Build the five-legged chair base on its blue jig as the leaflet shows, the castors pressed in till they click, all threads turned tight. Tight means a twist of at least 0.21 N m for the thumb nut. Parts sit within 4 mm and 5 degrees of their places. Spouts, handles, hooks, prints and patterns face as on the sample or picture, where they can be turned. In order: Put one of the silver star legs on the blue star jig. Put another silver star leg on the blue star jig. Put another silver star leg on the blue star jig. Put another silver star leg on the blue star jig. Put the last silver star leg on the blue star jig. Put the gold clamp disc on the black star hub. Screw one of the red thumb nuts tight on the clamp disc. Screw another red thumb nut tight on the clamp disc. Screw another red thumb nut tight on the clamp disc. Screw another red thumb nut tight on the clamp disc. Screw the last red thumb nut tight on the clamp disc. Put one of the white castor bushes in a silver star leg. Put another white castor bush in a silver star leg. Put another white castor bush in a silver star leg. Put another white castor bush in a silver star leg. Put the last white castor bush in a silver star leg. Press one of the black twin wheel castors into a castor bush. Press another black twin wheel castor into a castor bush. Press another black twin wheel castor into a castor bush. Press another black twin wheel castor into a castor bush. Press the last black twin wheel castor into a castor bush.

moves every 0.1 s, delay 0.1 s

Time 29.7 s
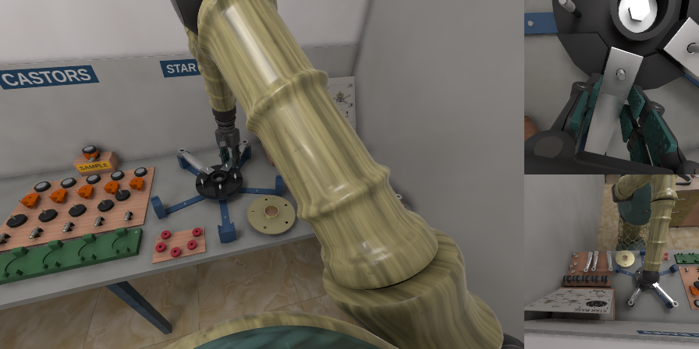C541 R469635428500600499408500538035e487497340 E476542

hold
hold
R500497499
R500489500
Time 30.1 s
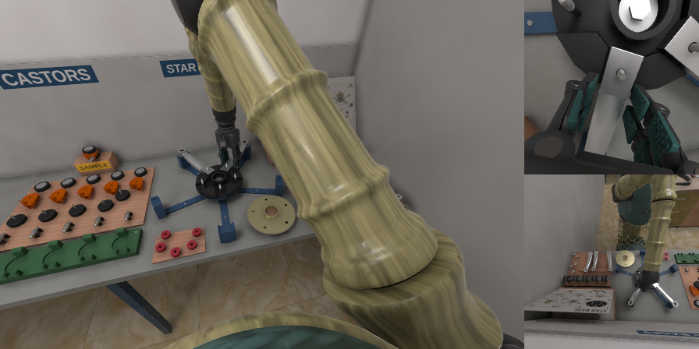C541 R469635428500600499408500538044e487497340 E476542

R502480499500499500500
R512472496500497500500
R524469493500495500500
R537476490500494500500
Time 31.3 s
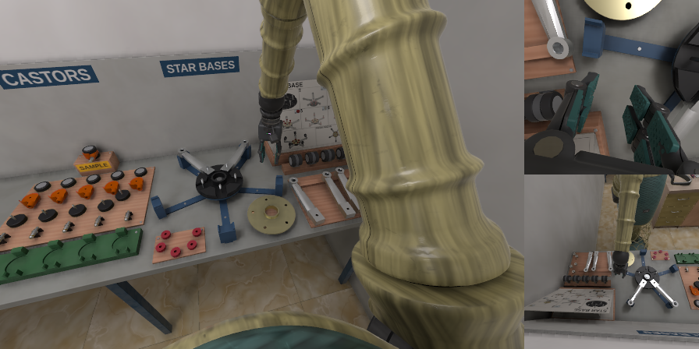C541 R513622416500600499401500517044e519475335 E476542

R550504486500494499500
R549504486500494500500
R551504486500494500500e533494499
R551504486500494499500e532496499
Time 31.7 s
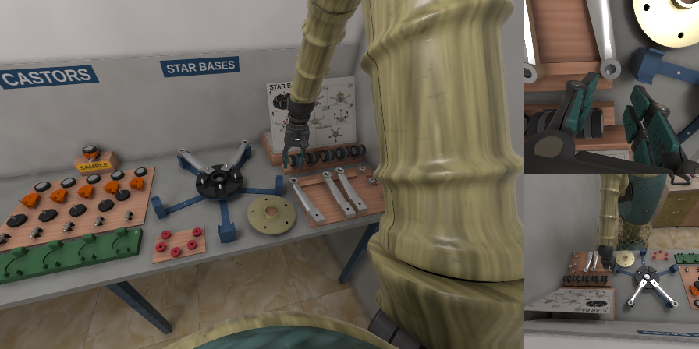C541 R535623410499600500400499508044e536471335 E476542

R549503487500494499500e535497498
R550504487500493499500
R551504487500494499500
R551505486500494499500
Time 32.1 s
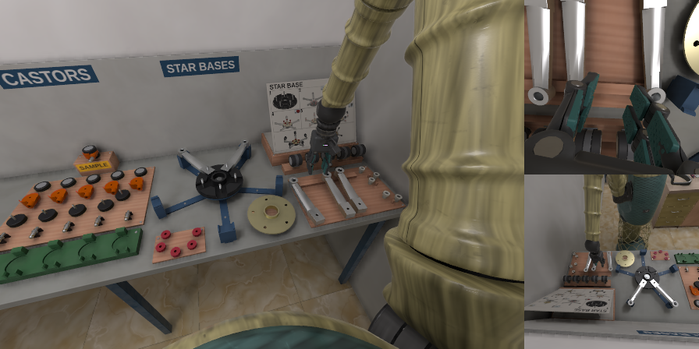C541 R557625404499600500400499498044e552470334 E476542

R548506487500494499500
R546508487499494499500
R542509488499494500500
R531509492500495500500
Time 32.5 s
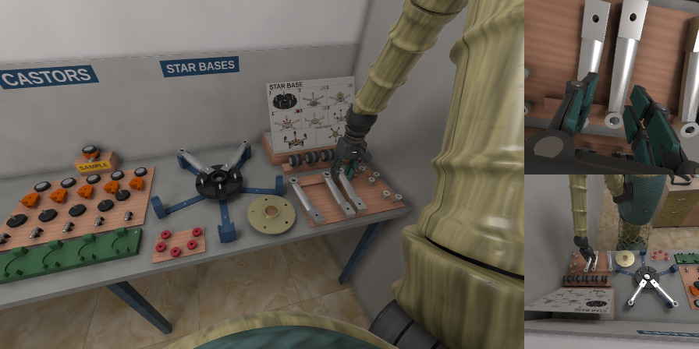C541 R581629397499600499401499487044e574471332 E476542

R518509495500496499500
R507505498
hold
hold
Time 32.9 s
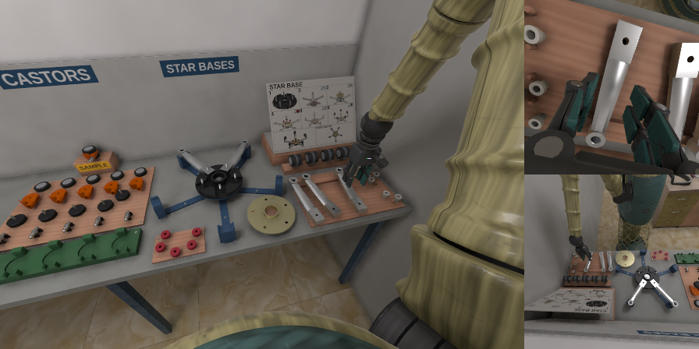C541 R589632396500600499402499482044e578472333 E476542

R501504491
R503510483
R504518480
R504524480500499500500
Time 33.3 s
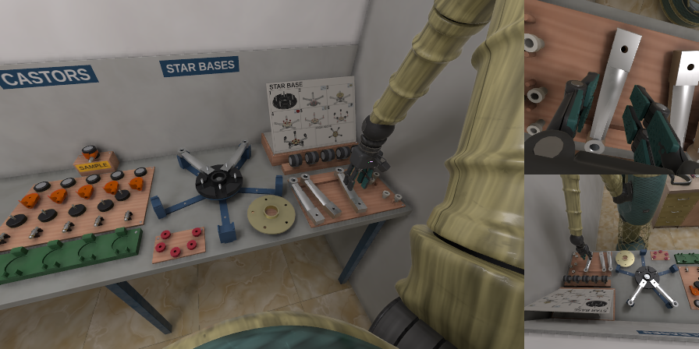C541 R589634392500600499402500482044e578472333 E476542

R502524488
R500519496
R499510500
hold
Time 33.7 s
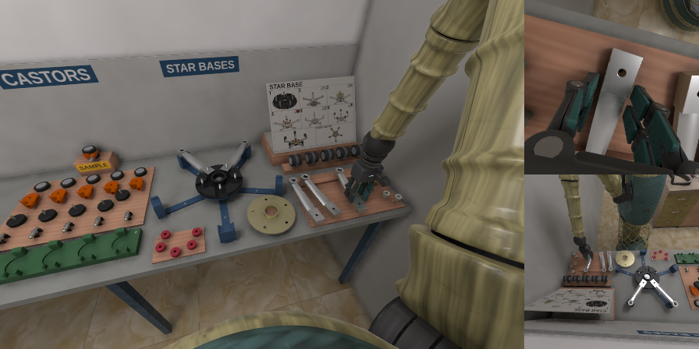C541 R590645386500600499402500481044e581477338 E476542

hold
R500499499501500500475
hold
hold
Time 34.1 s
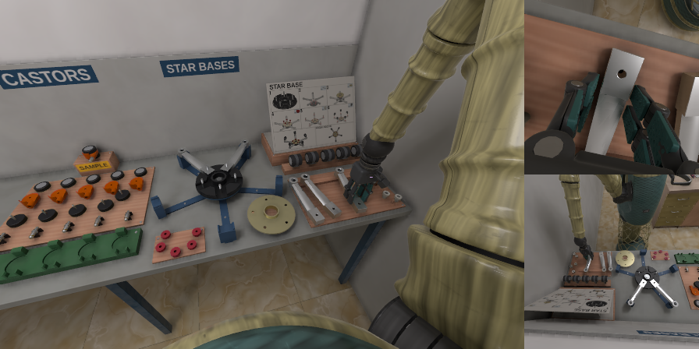C541 R590645387500600500402500481043e581477338 E476542

hold
R499498500
R499489500
R498478500
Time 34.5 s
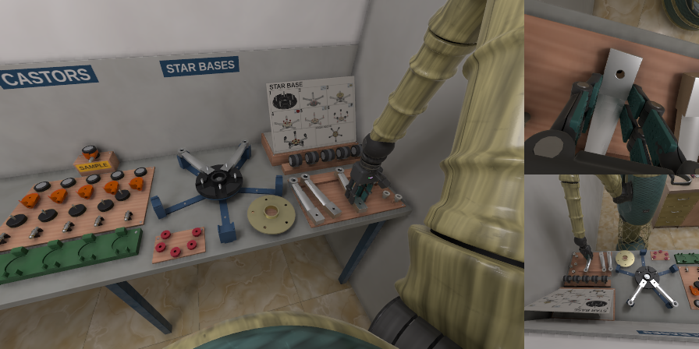C541 R590645386500600500402500481035e581477338 E476542

R490468500500496500500
R479464500500491500500
R464472500500486500500
R452483501500483500500
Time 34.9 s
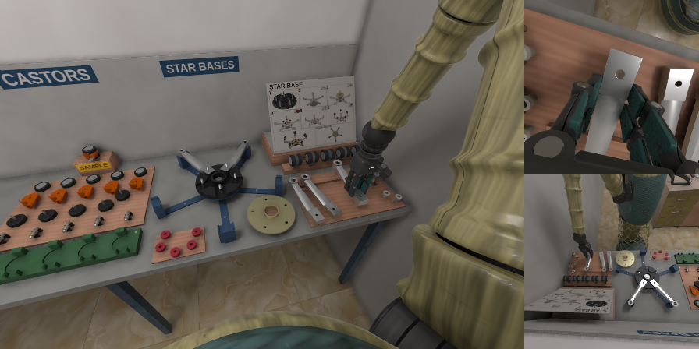C541 R586633387500600499403500475035e577470330 E476542

R447489503500482500500
R446491502500481501500
R446491501501481501500
R446492501501481501500
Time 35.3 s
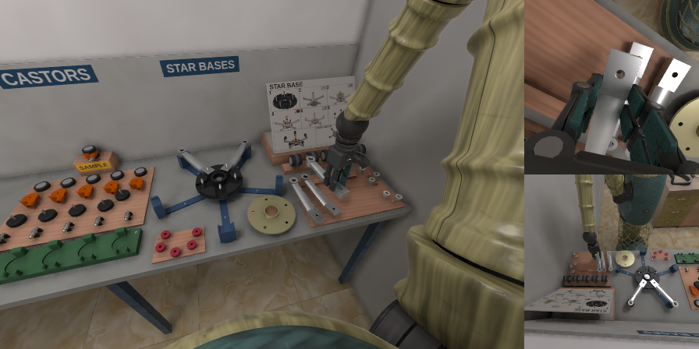C541 R564627387501600499414500449035e567466327 E476542

R446493502500481501500
R445493502500481501500
R445493502500481501500
R445492501500481501500
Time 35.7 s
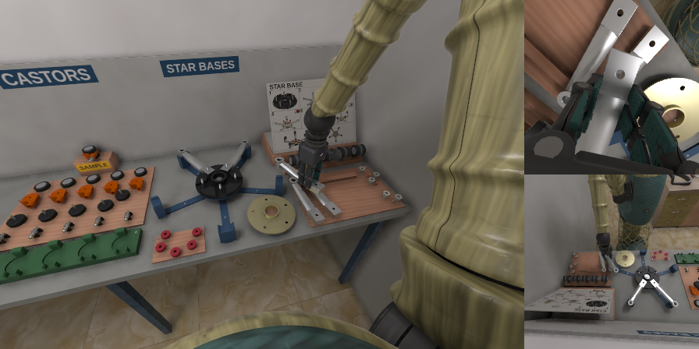C541 R537624388501600499435500424035e554465327 E476542

R445492502501481501500
R445492502501481502500
R446493502500481502500
R446493503500481501500
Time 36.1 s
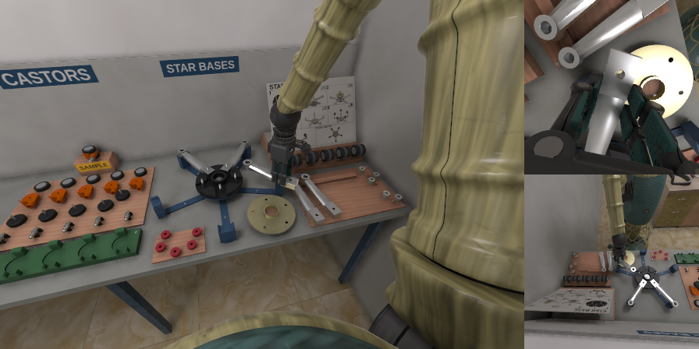C541 R517621389501600500457500410035e548465328 E476542

R446493502500481501500
R445492502500481501500
R446492502500481501500
R445492502500481501500
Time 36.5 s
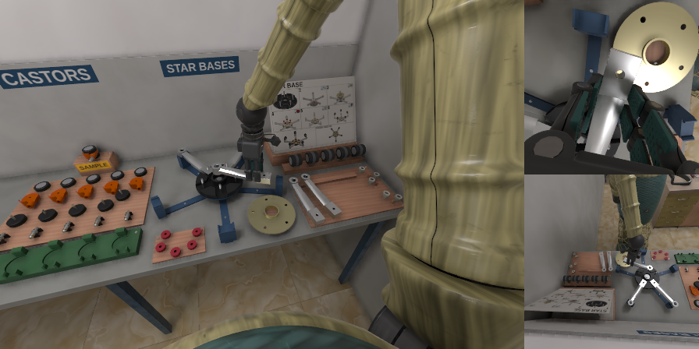C541 R490618390502600499489499401035e537468331 E476542

R445493502500481502500
R446493502500481502500
R446493502500481501500
R447494501500481501500
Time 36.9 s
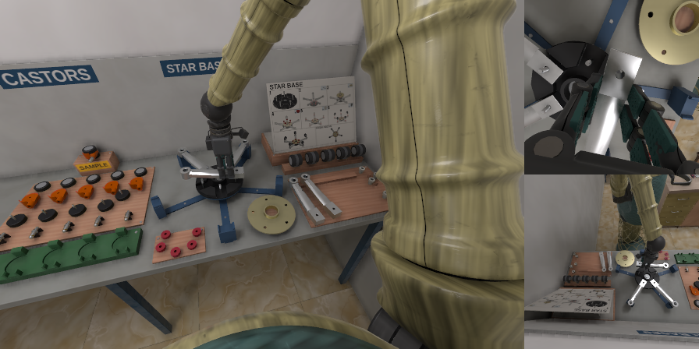C541 R466615391501600499519499402035e528473336 E476542

R448497501500481501500
R453499501500482501500
R465503501500485501500
R478505501500488502500
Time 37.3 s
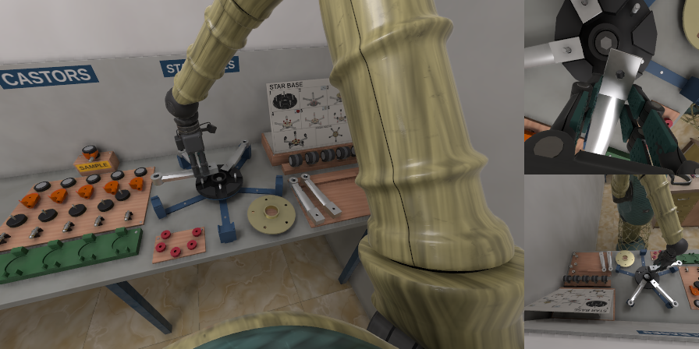C541 R444614391502600499545499411035e520480341 E476542

R490503500500493502500
hold
hold
R500499500
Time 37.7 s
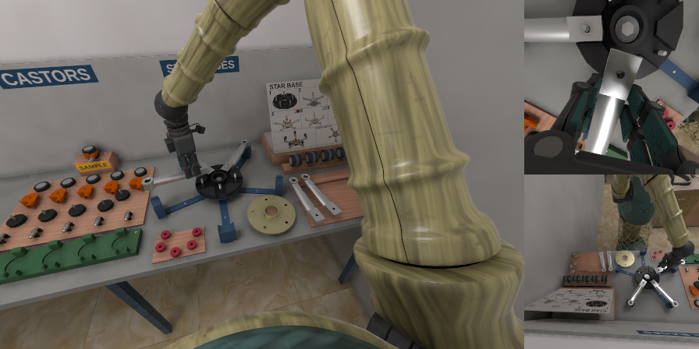C541 R440616392500600500553499415035e519482343 E476542

R500501500
R498505498
R497509497
R496512497
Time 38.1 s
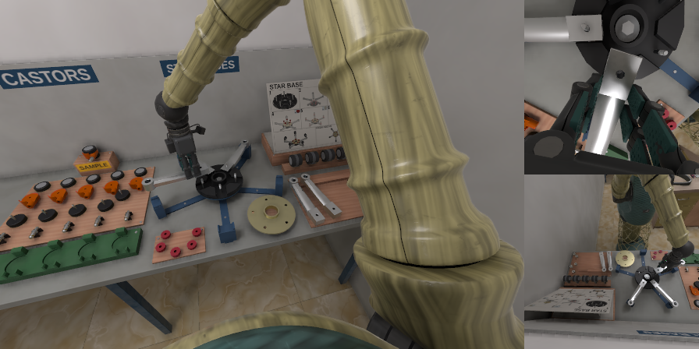C541 R440617391500600500553500415035e518482343 E476542

R497513498
R499511498
R500509499
R500507500
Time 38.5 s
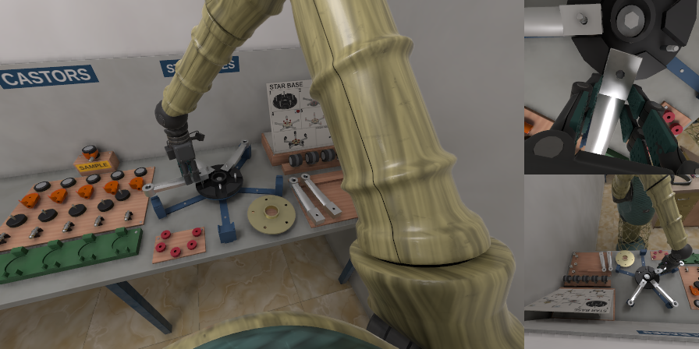C541 R439623390500600500553499415035e515485345 E476542

R500506500
R500503500
hold
hold
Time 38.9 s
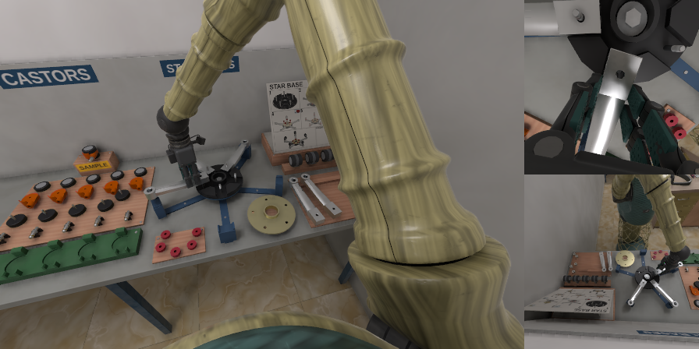C541 R439626391500600500553499415035e514486345 E476542

R500503499
R499508499
R499513499
R500516499
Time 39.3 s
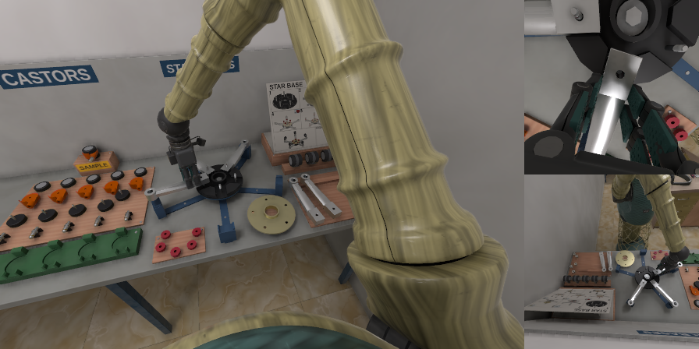C541 R438628391500600500553500415035e512488346 E476542

R500516499
R500512500
hold
R500501499
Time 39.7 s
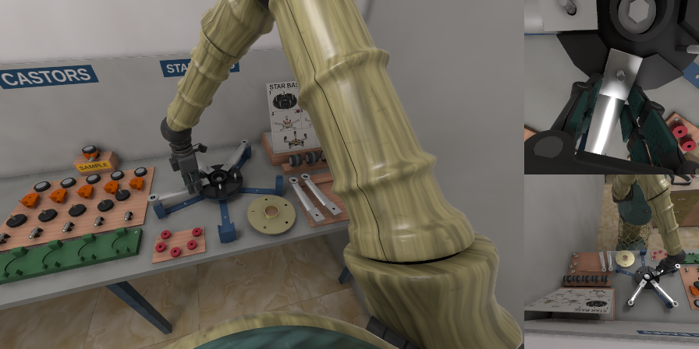C541 R439634391500600499553499415035e511490348 E476542

hold
hold
R500502500500500500510
R500502500500500500509
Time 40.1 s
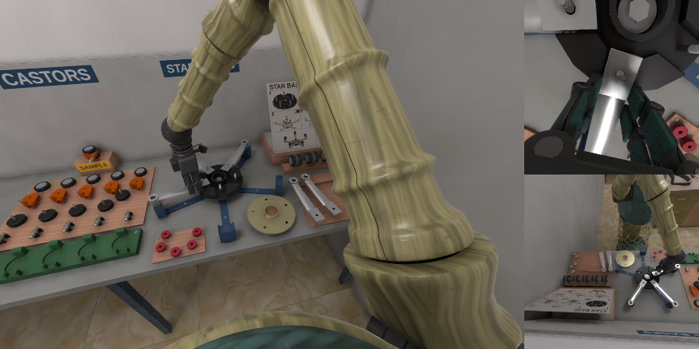C541 R439634391500600499553499415035e511491348 E476542

hold
hold
R500498499
R500490500
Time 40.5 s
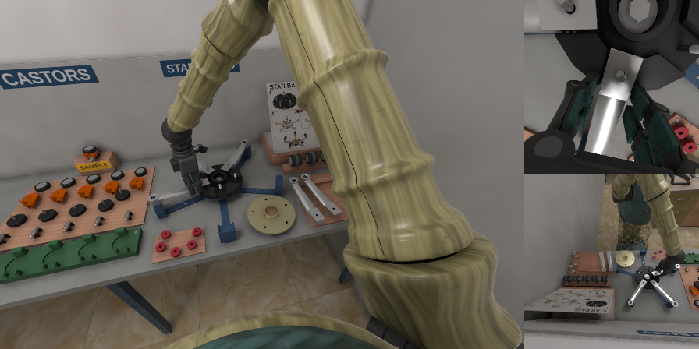C541 R439635391500600499553499415044e511491348 E476542

R501480500500502500500
R507469499500508500500
R516463498500514500500
R530468498500518500500
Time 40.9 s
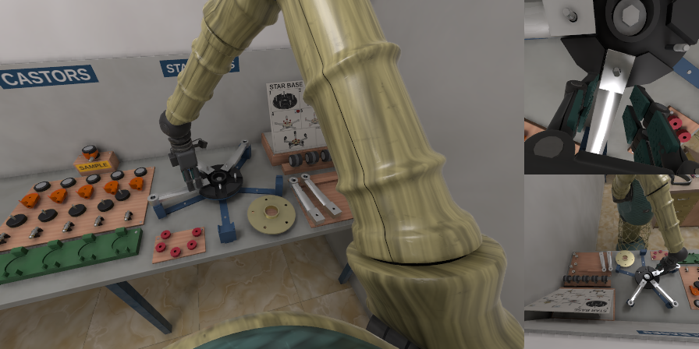C541 R440627390500600499548499412044e514486345 E476542

R543478497500518500500
R548489497500517500500
R549496497500518499500
R550500497499518499500
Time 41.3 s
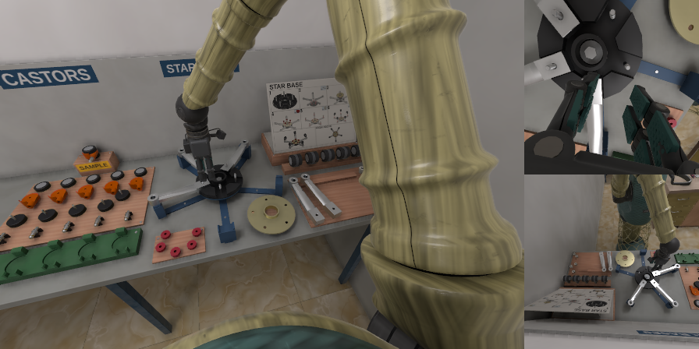C541 R457617389499600500523500403044e525475337 E476542

R550502496499518499500
R550504496500518499500
R551504497500518499500
R550504496500517499500
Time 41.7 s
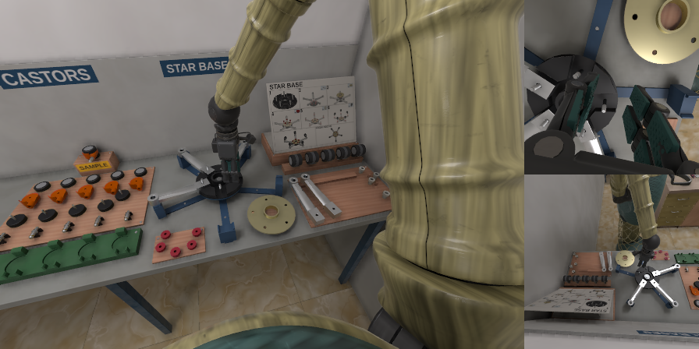C541 R482618387500600500491500400044e536468330 E476542

R550504496500517500500
R549504496500518500500
R550504496500518499500
R549504497500517499500
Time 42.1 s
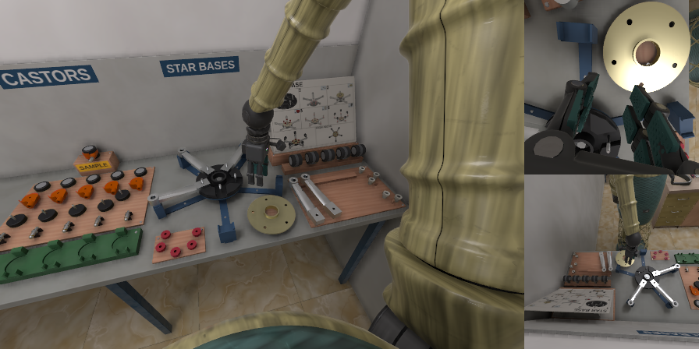C541 R501619386499600500468499405044e543465327 E476542

R550504497500518499500
R550504496500518499500
R550504496500518499500
R550504496500517499500
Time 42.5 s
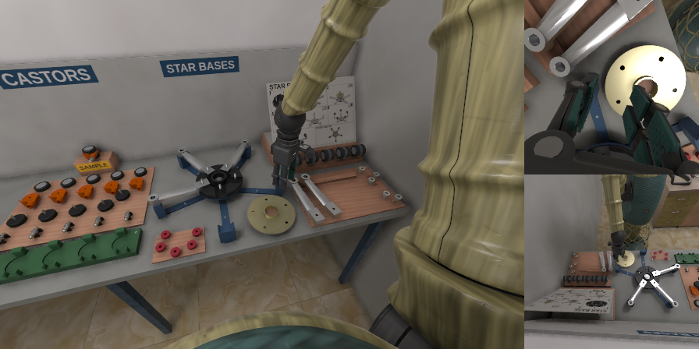C541 R524621384499600500443499418044e551463324 E476542

R550504497500517499500
R551504497500518499500
R549504497500518499500
R550505496500518499500
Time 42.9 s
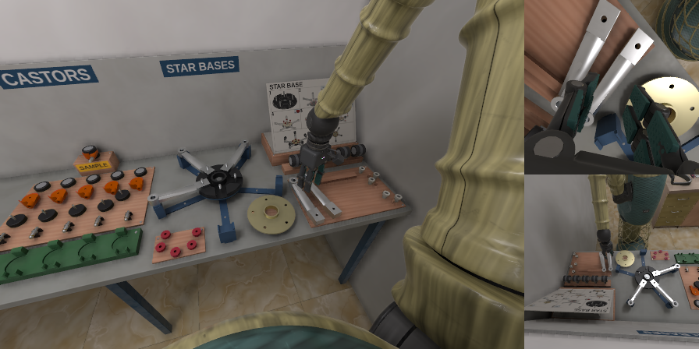C541 R549623383499600500421499439044e562462323 E476542

R549506496500518499500
R547507497500518499500
R542508498500517499500
R531510498500514499500
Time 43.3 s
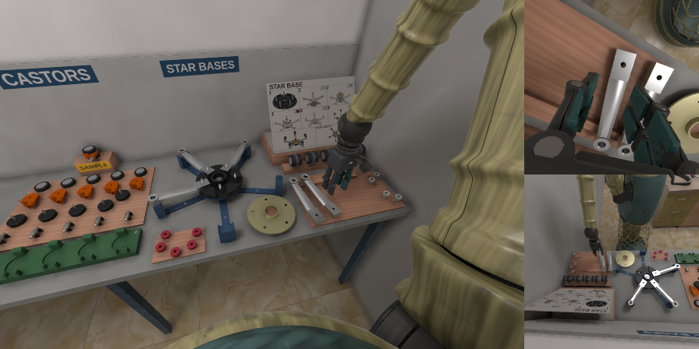C541 R570626381499600500407499463044e571464323 E476542

R519510499500511499500
R508506500500506499500
hold
hold
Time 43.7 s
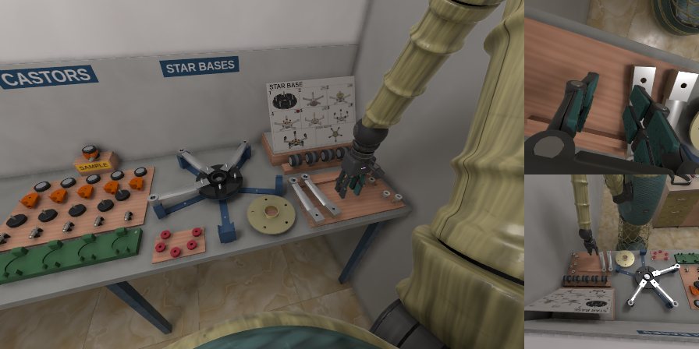C541 R577630381499600499403499476044e572466325 E476542

hold
hold
hold
R499500500
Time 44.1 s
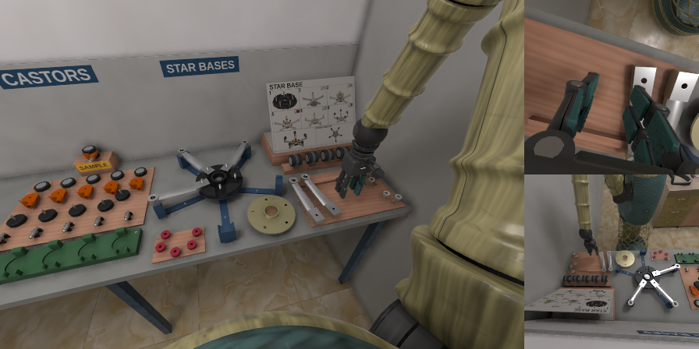C541 R577630381500600499403500476044e571466326 E476542

hold
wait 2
R491497499500496500500
R482495499500491500500
R473495499500489500500
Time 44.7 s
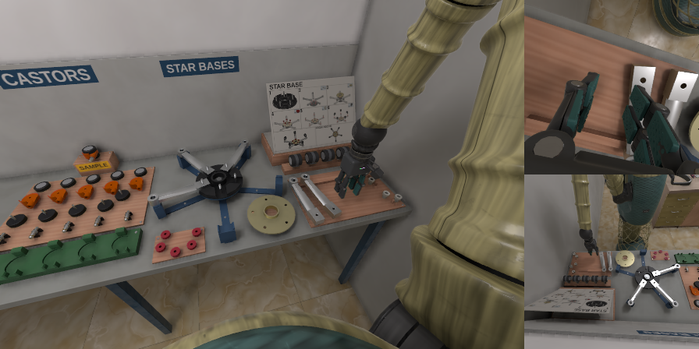C541 R574629381500600499404500472044e569465325 E476542

R468497498500489500500
R474501498500490500500
R484505499500491500500
R493505500500494501500
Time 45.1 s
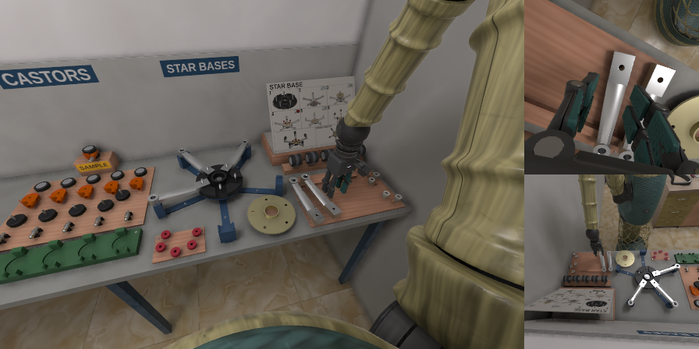C541 R563629380501600500410500456044e565465326 E476542

hold
hold
R499499499
hold
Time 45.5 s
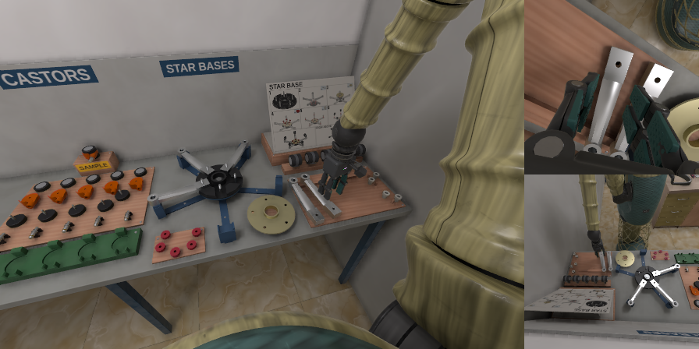C541 R562630380500600500412500453044e565465326 E476542

hold
R500508500
R499517499
R499525500
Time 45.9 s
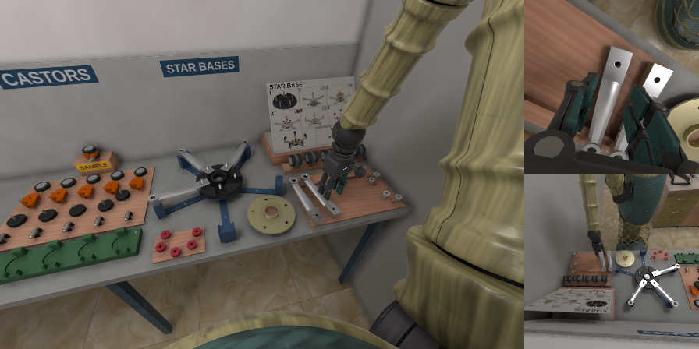C541 R562631380500600500412500453044e566466328 E476542

R500528500
R500523499
R500517499
R500508499
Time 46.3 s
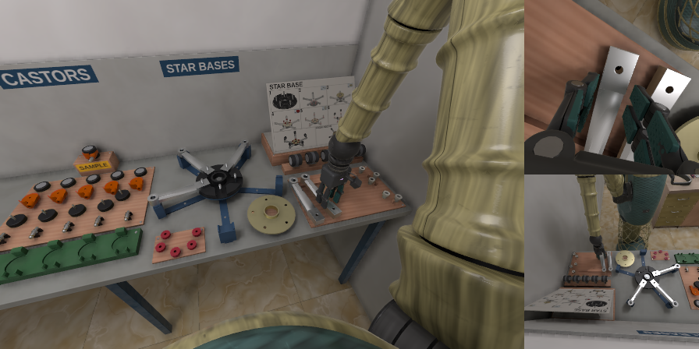C541 R562642380500600499412499453044e565472337 E476542

hold
hold
R499499500500500500476
hold
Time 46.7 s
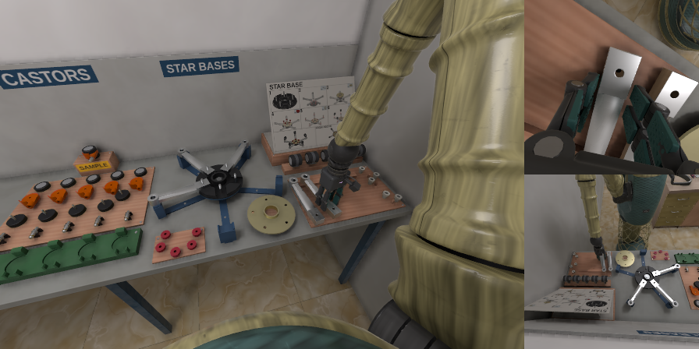C541 R562645380500600500412499453044e565474339 E476542

R500500500
hold
R500499500
R499491500500502500500
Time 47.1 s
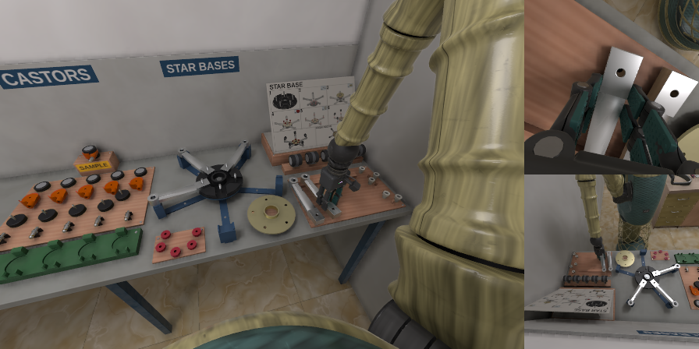C541 R562645380500600499412499453035e565474339 E476542

R498482500500505500500
R493477500501511500500
R487475500501516500500
R481479501500518500500
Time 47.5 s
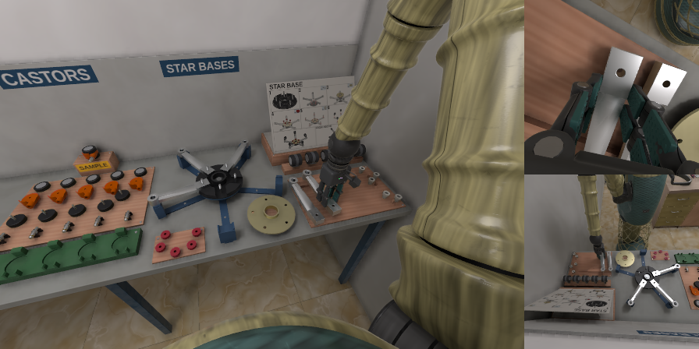C541 R561639380500600499408499462035e562470334 E476542

R477484501500518500500
R475487502500518500500
R474489502500519500500
R474490502501518500500
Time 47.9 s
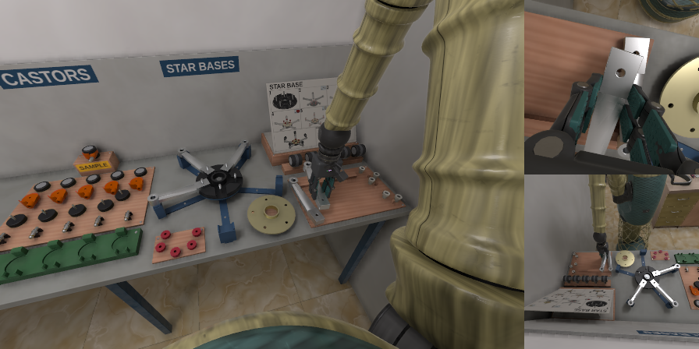C541 R551631380500600499401500489035e550465328 E476542

R474492501501518500500
R475492502501518501500
R474492503501518501500
R474492504500518500500
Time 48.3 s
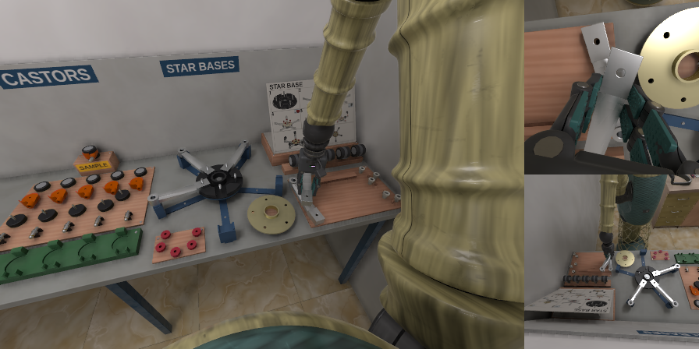C541 R539627382500600500402500521035e533464324 E476542

R474492504500518500500
R474492505501518500500
R475492505501518500500
R475492506500518500500
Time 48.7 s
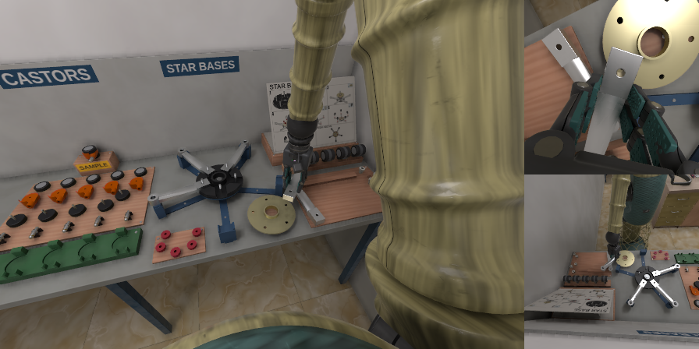C541 R527625384501600499412501548035e518465320 E476542

R474491507500518500500
R475492507501518500500
R476492508501518500500
R476492509501518500500
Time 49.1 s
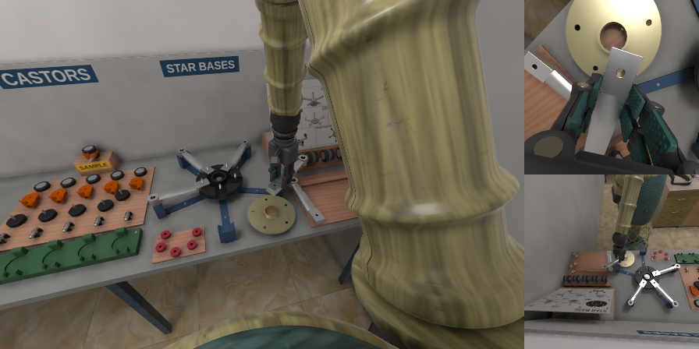C541 R517622386501600499427501568035e507467317 E476542

R475492509500518500500
R476492510500518500500e481506494
R476492511501518500500e493502498
R477492511501518500500e499500500
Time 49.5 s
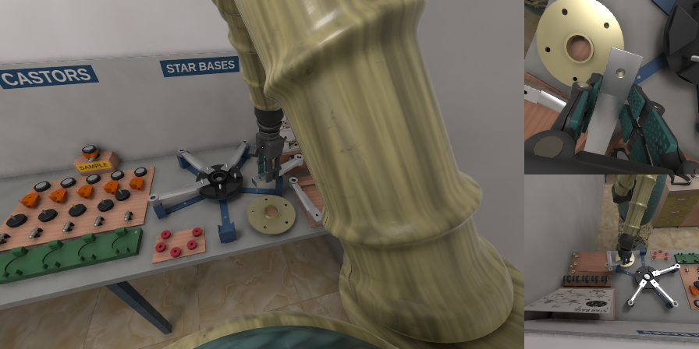C541 R505618391500600499453501588035e495471313 E476542

R477492511501518500500e501500501
R477493512500518500500e501501502
R477493512500518500500e500503504
R477494513501518500500e501503505
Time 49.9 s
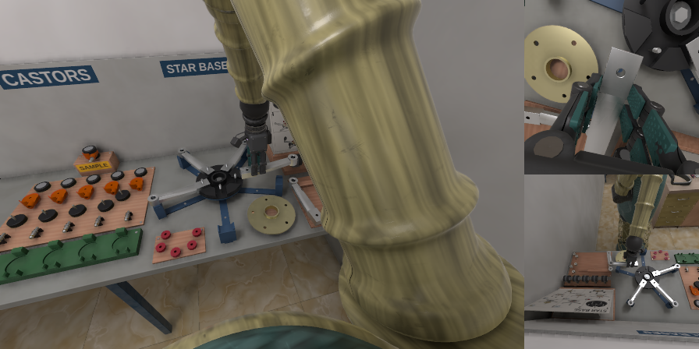C541 R495616397500600499479501598035e494472314 E476542

R477496512501518500500e501503507
R481501509500515500500e501505509
R486505507500511500500e501505509
R492504504501506500500e501503506
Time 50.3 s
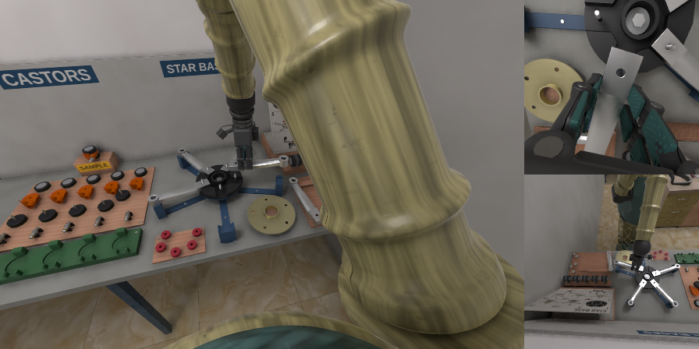C541 R487615401501600499502501600035e495473317 E476542

R498501501501502500500e500501502
hold
hold
hold
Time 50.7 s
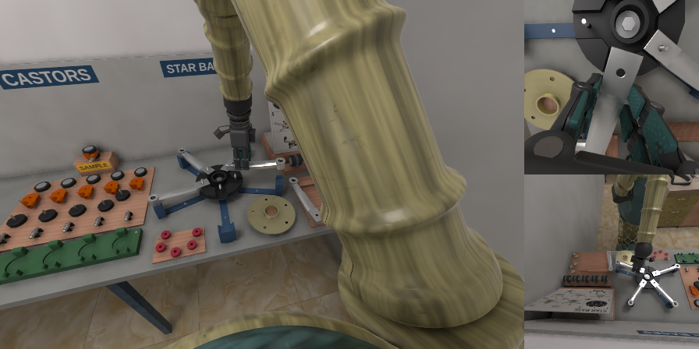C541 R485616402500600499507501600035e495474318 E476542

hold
R501498499
hold
hold
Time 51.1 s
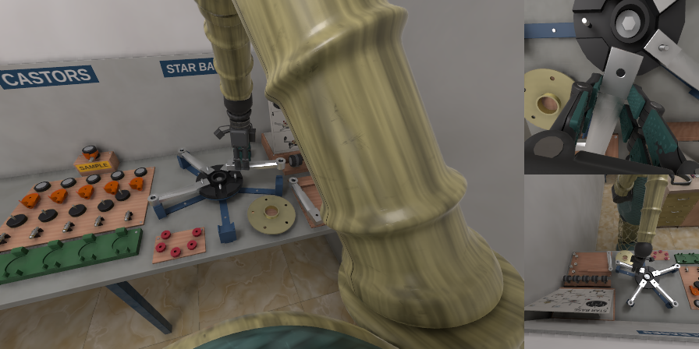C541 R485616402500600499507501600035e495474318 E476542

hold
R500504499
R501509499
R501512500
R500512501
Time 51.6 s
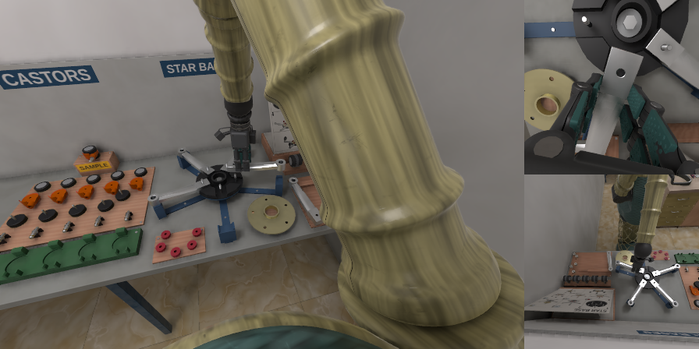C541 R485619402500600499507501600035e495474319 E476542

R500510500500500499500
R500508499
R500507499
R500506500
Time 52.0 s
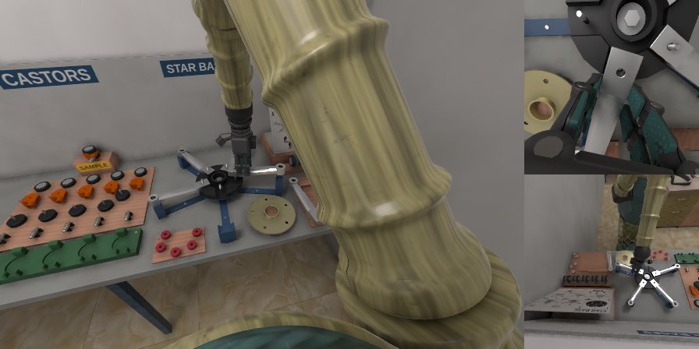C541 R485624402500600499507501600035e494477323 E476542

R500503500
R500500500
hold
hold
